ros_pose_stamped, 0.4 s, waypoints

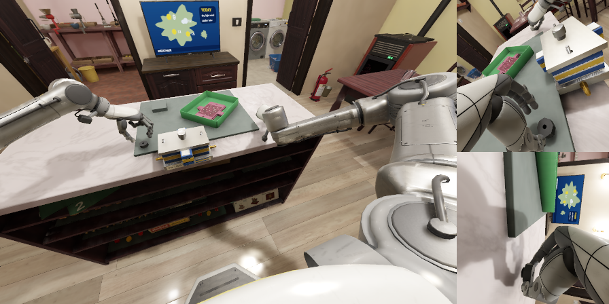R 679 -435 28, 30 -73 -62, 94 33 6, 15, tips 15 28 134, 16 71 135, 7 48 68, -11 47 60. L 696 159 65, 0 0 -100, -31 95 0, 45, tips 14 -20 134, 25 -81 135, 6 -82 135, -11 -43 72. Base. Head -19 46. Camera 132 -27 466, 66 -22 -72, -32 -95 0
right_pose: {position: {x: 0.6795, y: -0.4354, z: 0.0279}, orientation: {x: 0.530, y: 0.726, z: -0.230, w: 0.373}}
right_gripper: {position: 0.0153}
right_thumb: {thumb_x: 0.0150, thumb_y: 0.0284, thumb_z: 0.1336}
right_index: {index_x: 0.0164, index_y: 0.0713, index_z: 0.1353}
right_middle: {middle_x: 0.0074, middle_y: 0.0484, middle_z: 0.0678}
right_ring: {ring_x: -0.0108, ring_y: 0.0467, ring_z: 0.0603}
left_pose: {position: {x: 0.6959, y: 0.1588, z: 0.0646}, orientation: {x: 0.158, y: -0.987, z: 0.000, w: 0.000}}
left_gripper: {position: 0.0453}
left_thumb: {thumb_x: 0.0136, thumb_y: -0.0200, thumb_z: 0.1338}
left_index: {index_x: 0.0253, index_y: -0.0814, index_z: 0.1351}
left_middle: {middle_x: 0.0065, middle_y: -0.0816, middle_z: 0.1349}
left_ring: {ring_x: -0.0108, ring_y: -0.0435, ring_z: 0.0717}
base: {forward: 0.0000, left: 0.0000, turn_left: 0.000}
head: {pan: -0.325, tilt: 0.798}

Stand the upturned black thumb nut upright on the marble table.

right_pose: {position: {x: 0.6794, y: -0.4364, z: 0.0276}, orientation: {x: 0.530, y: 0.727, z: -0.229, w: 0.372}}
right_gripper: {position: 0.0008}
right_thumb: {thumb_x: 0.0169, thumb_y: 0.0429, thumb_z: 0.1299}
right_index: {index_x: 0.0186, index_y: 0.0569, index_z: 0.1313}
right_ring: {ring_x: -0.0108, ring_y: 0.0468, ring_z: 0.0603}
left_pose: {position: {x: 0.6960, y: 0.1586, z: 0.0645}, orientation: {x: 0.158, y: -0.987, z: 0.000, w: 0.000}}
left_gripper: {position: 0.0450}
left_thumb: {thumb_x: 0.0138, thumb_y: -0.0201, thumb_z: 0.1337}
left_index: {index_x: 0.0252, index_y: -0.0815, index_z: 0.1350}
left_ring: {ring_x: -0.0108, ring_y: -0.0442, ring_z: 0.0712}
head: {pan: -0.324, tilt: 0.798}
